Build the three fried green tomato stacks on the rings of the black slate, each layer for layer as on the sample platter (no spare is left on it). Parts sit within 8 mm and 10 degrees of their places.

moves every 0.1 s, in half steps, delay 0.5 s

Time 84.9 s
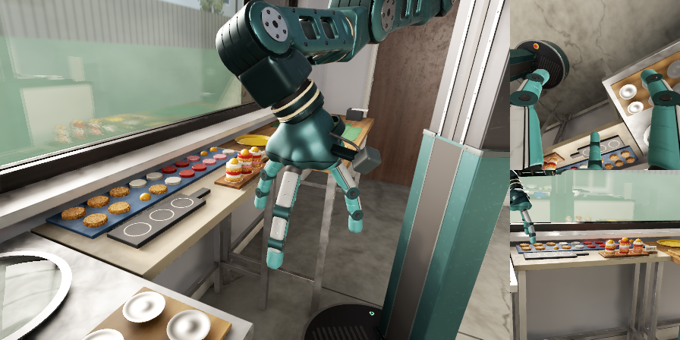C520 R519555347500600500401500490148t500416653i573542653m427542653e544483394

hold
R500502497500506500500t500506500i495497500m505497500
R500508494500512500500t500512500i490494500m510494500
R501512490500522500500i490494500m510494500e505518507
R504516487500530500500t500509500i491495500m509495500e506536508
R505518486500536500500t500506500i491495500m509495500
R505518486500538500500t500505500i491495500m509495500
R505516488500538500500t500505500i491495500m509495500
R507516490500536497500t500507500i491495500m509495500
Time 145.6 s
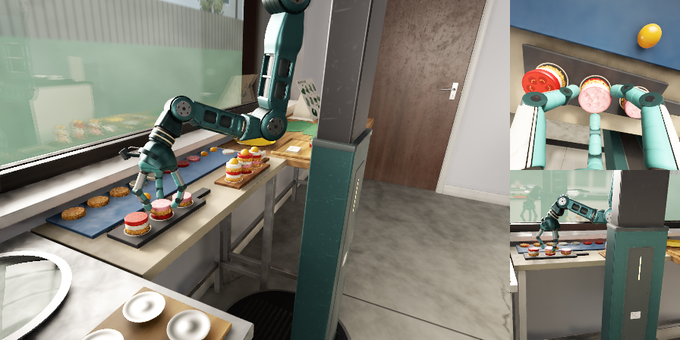C520 R443592437500600500565500576060t500461652i533519652m467519652e512548479

R412512566501514501500
R413512564501514501500
R413512564500514500500
R422516557500514500500
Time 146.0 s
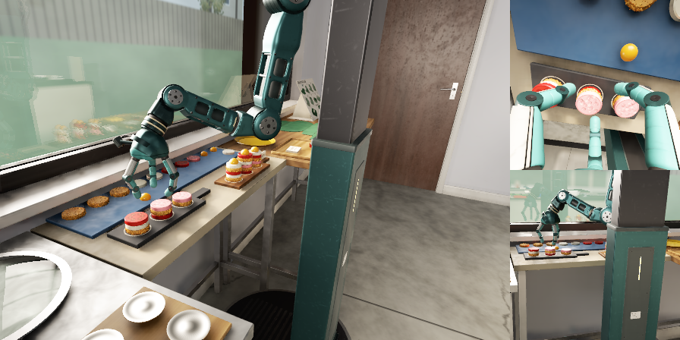C520 R433587444500600499571500571068t500458652i537521652m464521652e504547478

R437522546501510501500
R461520529501506501500
R482510514
hold
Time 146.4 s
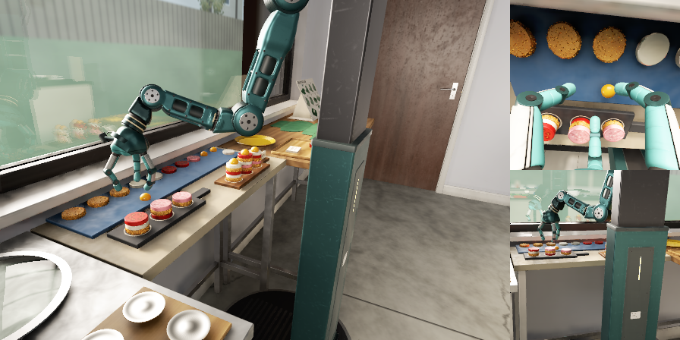C520 R415590458500600500577500563068t500458652i537521652m464521652e491543479

hold
hold
R501516499
R501532499
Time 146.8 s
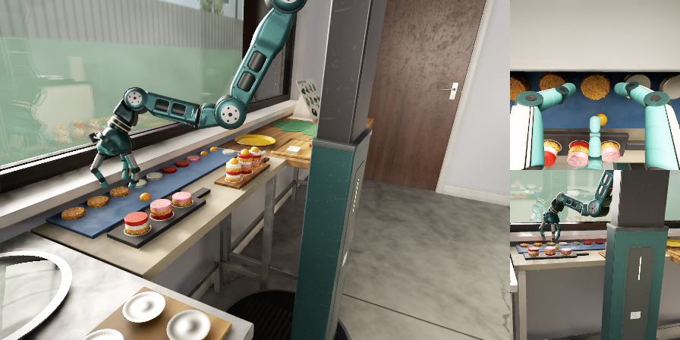C520 R404594467501600500581499558068t500458652i537521652m464521652e484540481

R501536499
R500526500
R500514500
hold
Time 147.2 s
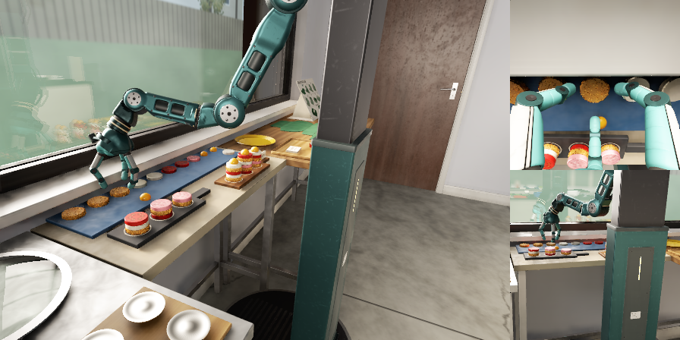C520 R404594467500600500581500558068t500458652i537521652m464521652e484540481

hold
hold
Rt500505500i495497500m504497500
R500500500500498500500t500510500i490494500m509495500
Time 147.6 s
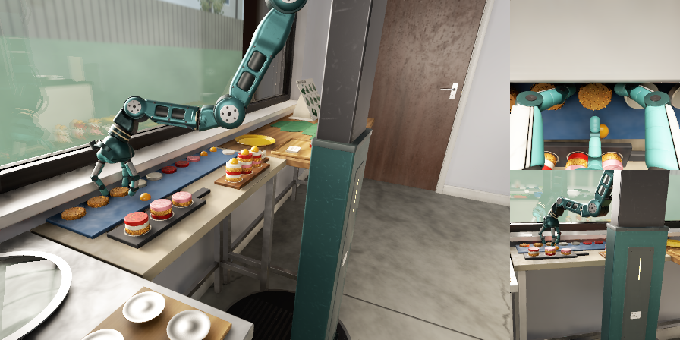C520 R404600467501600500581500558068t500458652i537521652m464521652e484540481

Rt500511500i490494500m510494500
R500500500500502500500t500501500i497499500m502499500
R500500500t500502499i494497498m503498499
R500500500500502500500t500503498i493496497m503498498
Rt500508498i491495497m506496498
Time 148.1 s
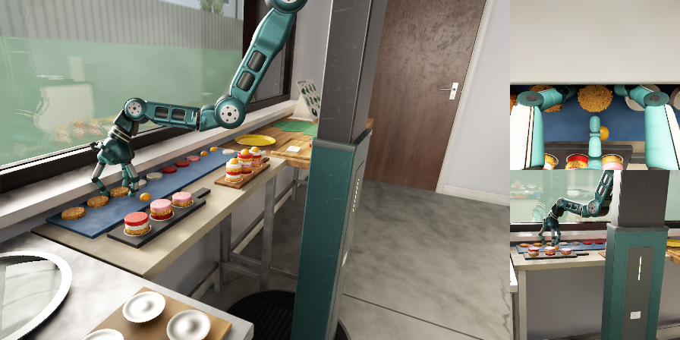C520 R404600466500600500581500559060t500462652i534519652m467519652e484540481

R499498501
R503488500i493496499
R508476497
R518462492
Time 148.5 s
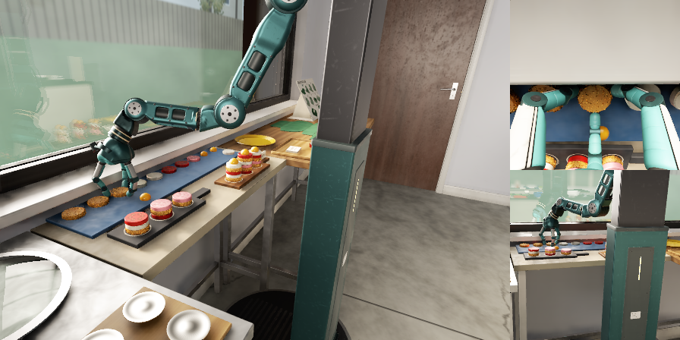C520 R404600467500600500582500558053t500463652i531518652m472516651e484540481

R526456489500498500500
R542466486500496500500
R560482487500496500500
R583490485500496500500
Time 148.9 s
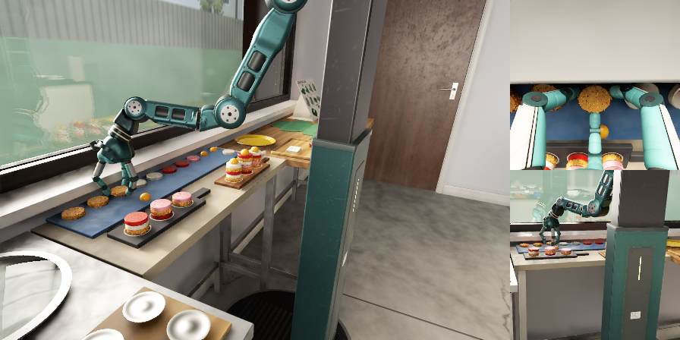C520 R405598466500600500582500558050t500465652i530517652m474515651e485541481

R598488483500494500500
R608486478499494499500
R608486478500494497500
R608488478500494497500
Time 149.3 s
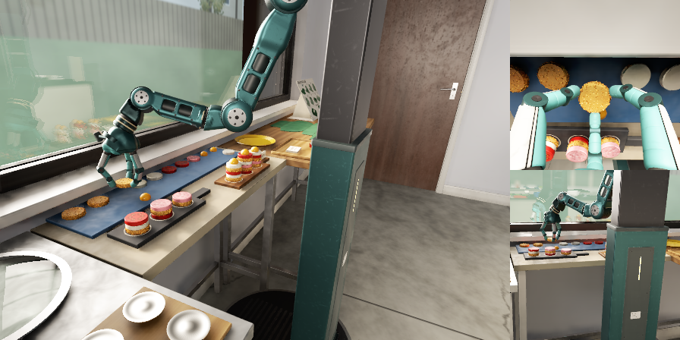C520 R413591464500600500581500559049t500465652i529517652m474515651e492544480

R604492480
R590500484500496500500
R566510489500496500500t500505499m503497499
R535522494m503497499
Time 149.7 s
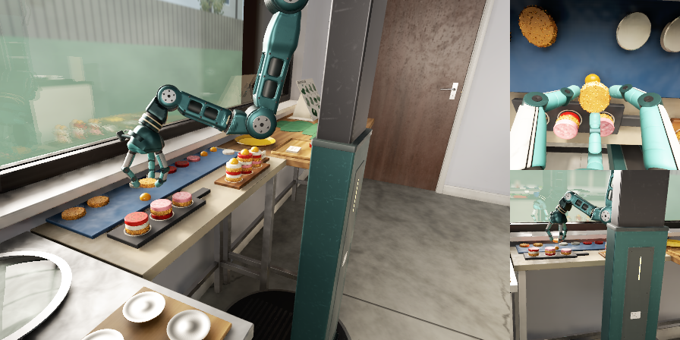C520 R434589459500600500578500562049t500466652i529517652m474515651e511548482

R513530498m503497499
R500528500i495497498m503496499
R499520499m503496499
R500510500m503496499
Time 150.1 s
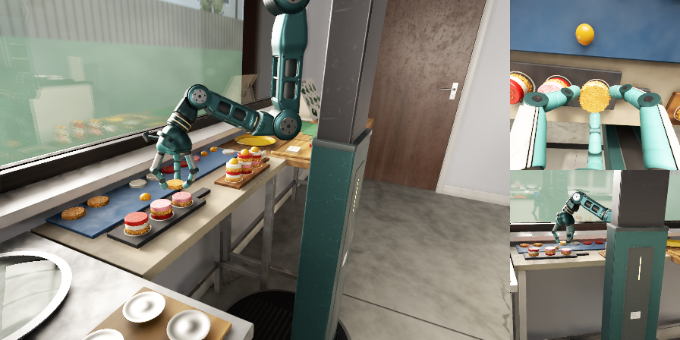C520 R452588456499600500576501565048t500466652i529517652m474515651e527548485

Rm503496499
Rm503496499
Rm502496499
Rt500504499i497498499m502497499
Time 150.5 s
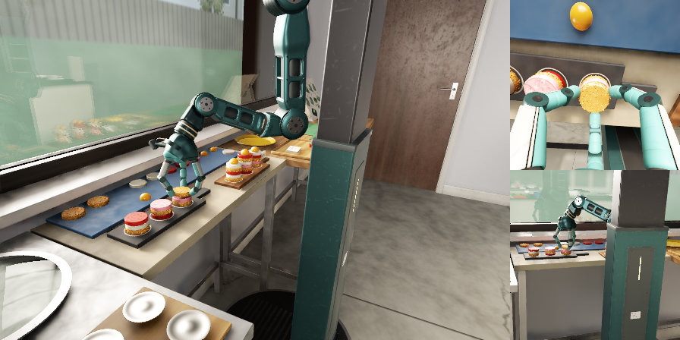C520 R454594456500600500576500565048t500466652i528516652m474515651e529547486

R499500499500502500500t500501500i499499500m501499500
Rt500499500i501500500m499500500
R500500500500502500500t500498500i501501500m499501500
R500500500500502500500t500498500i502501500m498501500
R500498500t500498500i502501500m498501500
R500492500t500495500i505503500m493504500
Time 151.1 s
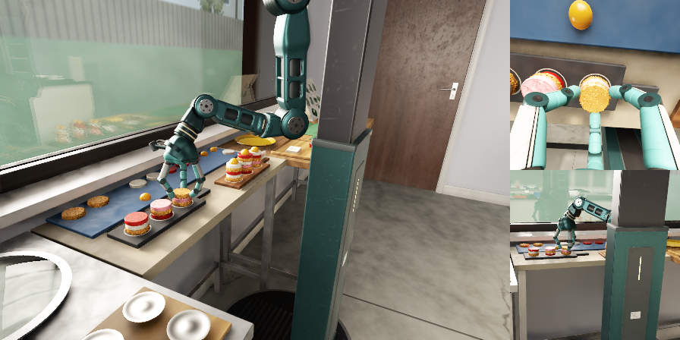C520 R454594456500600500576500565048t500466652i529516652m474515651e530547486

R496478502t500493500i506503500m492505501
R487464499500502500500t500495500
R460466494i503502500m495503501
R430476491500502500500
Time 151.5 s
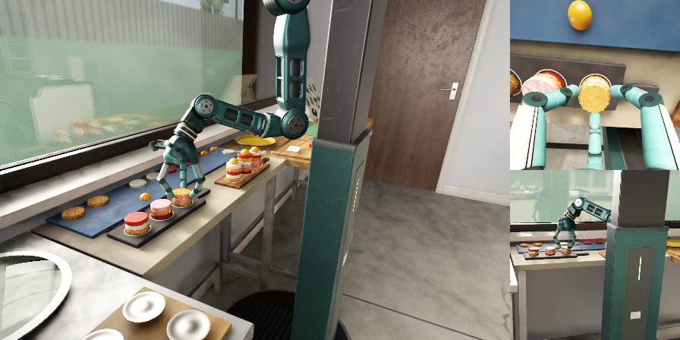C520 R454594455500600500577500564052t500463652i530518652m472516651e530547486

R409492488501504499500
R400502489
R396508487500504500500
R397508489
